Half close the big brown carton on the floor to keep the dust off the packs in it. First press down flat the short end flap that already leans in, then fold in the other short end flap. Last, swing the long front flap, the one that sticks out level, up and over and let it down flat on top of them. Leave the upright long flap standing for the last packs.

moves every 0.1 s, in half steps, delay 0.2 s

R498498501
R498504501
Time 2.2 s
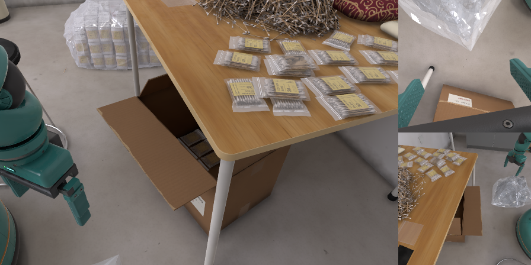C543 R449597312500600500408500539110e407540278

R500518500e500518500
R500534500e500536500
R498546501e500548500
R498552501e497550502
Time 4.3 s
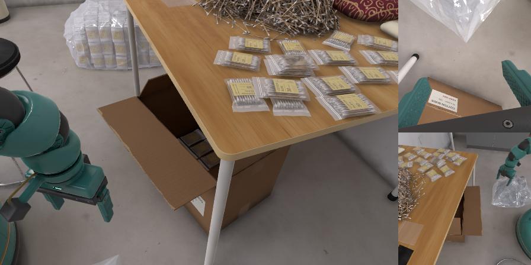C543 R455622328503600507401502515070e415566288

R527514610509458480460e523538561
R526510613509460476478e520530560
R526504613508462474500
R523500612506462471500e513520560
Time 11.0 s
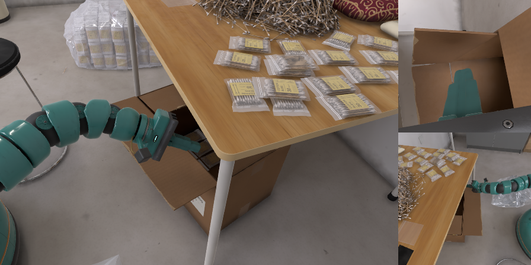C543 R510625369591542505461587470000e416597323

R553496433528518485500
R553500445524516486500
R551510481517512490500
R550520509509506495500
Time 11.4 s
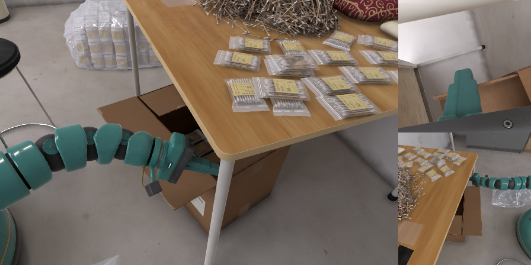C543 R524624351595531498469595499000e417603321

R546520533503502498500
R535522535
R519510528
hold
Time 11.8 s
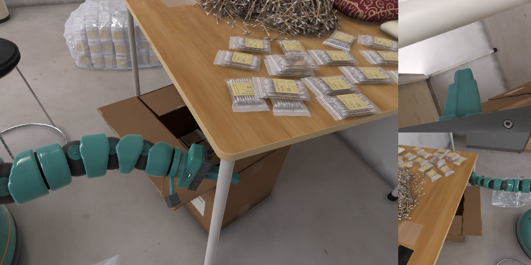C543 R534628352596527496473596506000e423606332

hold
hold
hold
R500498500
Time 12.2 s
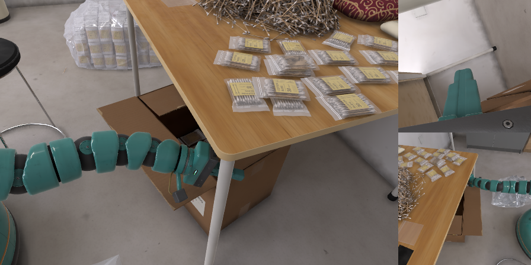C543 R535630355596528496473596506000e423606334

R489490490
R472478473
R456472470498498501500
R449478489497496502500
R443482525494492506500
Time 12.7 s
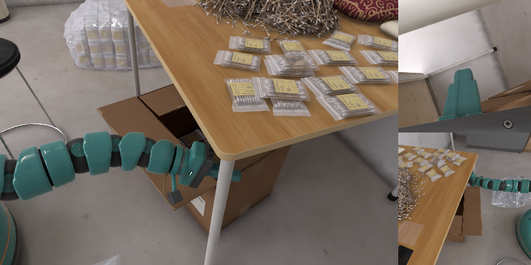C543 R532627351596528495472596505000e421606330

R439494558489488513500
R440498586487486517500e490484518
R438506598488484519500
R442510601488484519500
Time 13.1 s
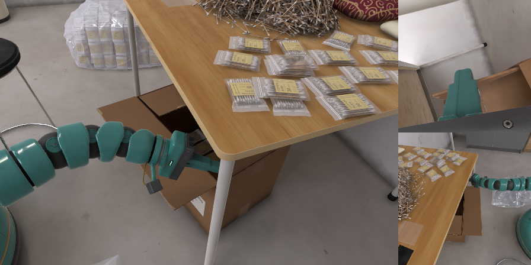C543 R519624358594534500466594498000e416603323

R445512606487484517500
R449514608486484515500
R449516605487484517500
R449516605487482517500
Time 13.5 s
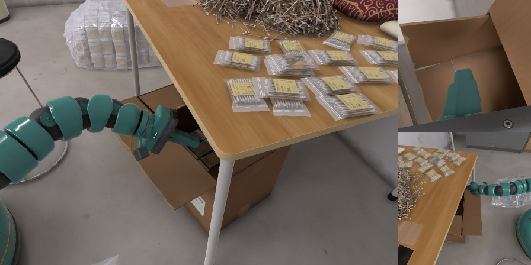C543 R506627382588547507454587483000e415600334

R447516602487482517500
R447516605487482517500
R448516604487484517500
R450514603488484514500
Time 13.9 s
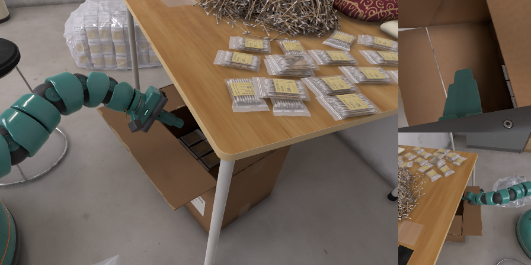C543 R495631404580559513447579468000e416599348

R449514601486484515500
R449516594488484514500
R456522582491488512500
R466534556494492509500
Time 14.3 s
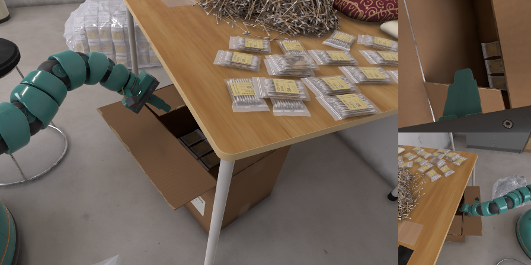C543 R486634423572567515444570456000e416597361

R477536535
R489534516
R496524505
R500512500
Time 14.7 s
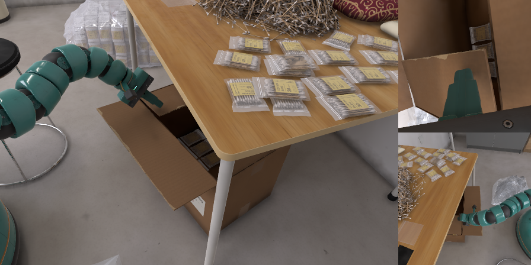C543 R479643434568572516443565450000e412599374

R499506498
R499504498
hold
hold
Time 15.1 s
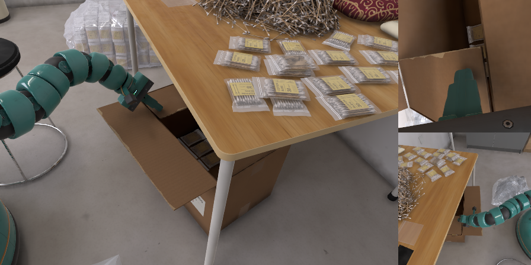C543 R479646434568572516443565451000e412600374

hold
R507470489503502498500
R517446474505506497500
R528444450508510493500
R536460429508512490500
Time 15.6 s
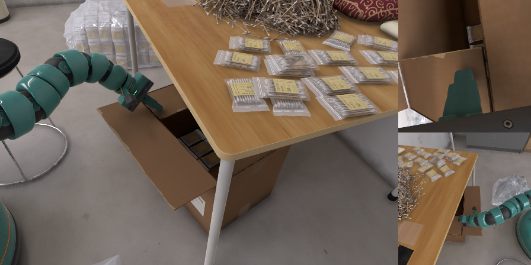C543 R480644433568571516443566451000e412599372

R545470412511514487500
R549478400511516484500
R551480395513516483500e501514417
R551480395514516485500e498512419
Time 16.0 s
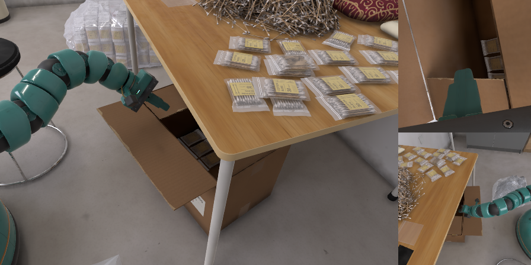C543 R488634417575564514444574462000e416598356

R552480393512516486500
R552478393511516484500
R550480393513516483500
R548480394513516483500
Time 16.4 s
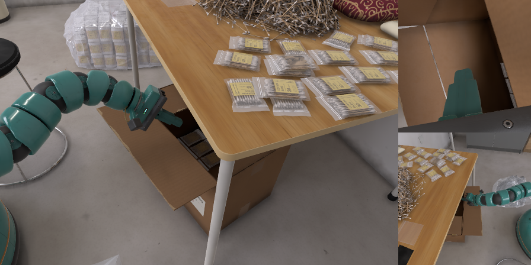C543 R498630398582556511448582474000e416599343

R550482393511516484500
R553482395513516483500
R557486398513516483500
R560488403512516481500
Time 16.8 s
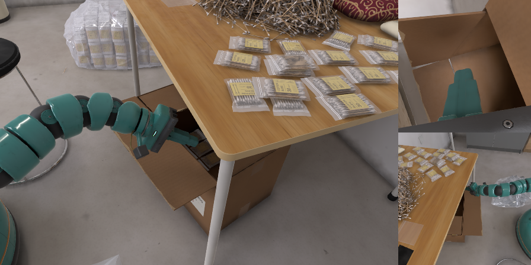C543 R509626375589545506456589488000e416600329

R562494413512514481500
R561502428511512484500
R558510468509508488500
R554520505505506492500
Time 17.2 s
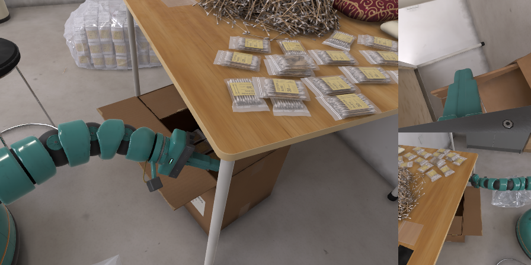C543 R524625353595532499468595502000e418603323

R546522530
R534520540
R518512526
hold
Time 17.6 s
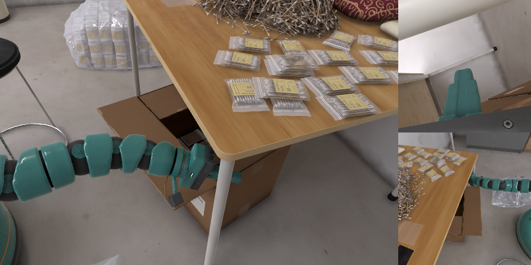C543 R535629353596527496473596506000e424606334

hold
hold
R499496503
hold
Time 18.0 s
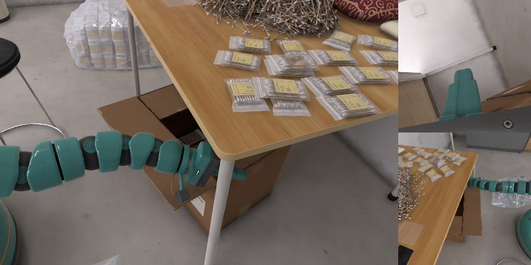C543 R537631355596528496473596506000e424606335

hold
R498496501
hold
hold
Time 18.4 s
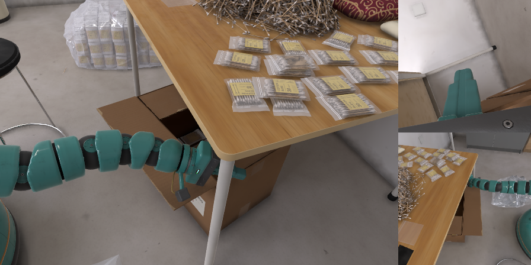C543 R537630356596528496473596506000e425606335

R500498500
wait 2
R486498515498498501500
R474500530498496504500
R471498534499490510500
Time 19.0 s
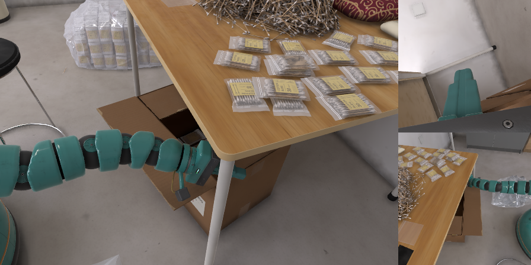C543 R536630357596528496472596505000e424606336

R475494532498486515500
R475494536497484518500
R475498536497482518500
R474504534497482518500
